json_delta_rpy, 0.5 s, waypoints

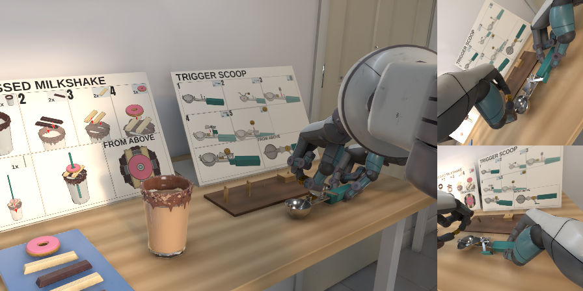R 679 133 20, 9 69 -71, 99 -13 0, 8, tips 23 38 153, 24 77 155, 9 55 78. L 692 289 72, 22 29 -93, -90 43 -8, 7, tips 24 -38 133, 26 -76 135, 9 -55 81. Camera 223 967 396, 70 -66 -29, -68 -73 2

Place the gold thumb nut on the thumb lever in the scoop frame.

{"right": {"position": {"x": 0.2, "y": 0.5, "z": -6.9}, "rotation": {"roll": -0.7, "pitch": 0.8, "yaw": -0.3}, "grip": 0.00, "thumb": {"thumb_x": 2.9, "thumb_y": 32.0, "thumb_z": -12.0}, "index": {"index_x": 5.4, "index_y": -31.2, "index_z": -13.5}, "middle": {"middle_x": 0.0, "middle_y": -0.8, "middle_z": 0.5}}, "left": {"position": {"x": -2.2, "y": -52.6, "z": 0.0}, "rotation": {"roll": 15.8, "pitch": -7.6, "yaw": -9.3}, "grip": 0.00, "thumb": {"thumb_x": -0.4, "thumb_y": -2.9, "thumb_z": -1.6}, "index": {"index_x": 0.9, "index_y": 2.6, "index_z": -1.1}, "middle": {"middle_x": 0.0, "middle_y": 0.0, "middle_z": 0.1}}}
